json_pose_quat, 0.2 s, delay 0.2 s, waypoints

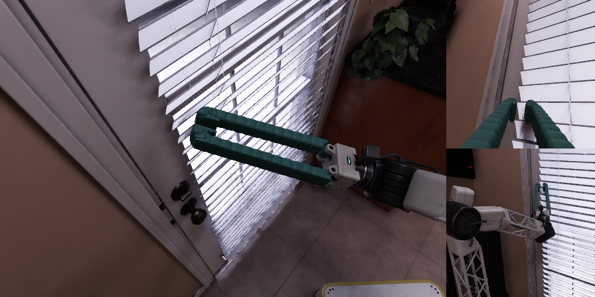R 462 629 1260, 17 92 35, 98 -18 0, 18. Camera 137 563 1630, 59 7 -80, -2 -99 -10
{"arm": {"position": [0.462, 0.629, 1.260], "rotation": [0.524, -0.439, -0.366, -0.632], "gripper": 0.018}}

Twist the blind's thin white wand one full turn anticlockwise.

{"arm": {"position": [0.459, 0.629, 1.261], "rotation": [0.445, -0.482, -0.310, -0.688], "gripper": 0.021}}
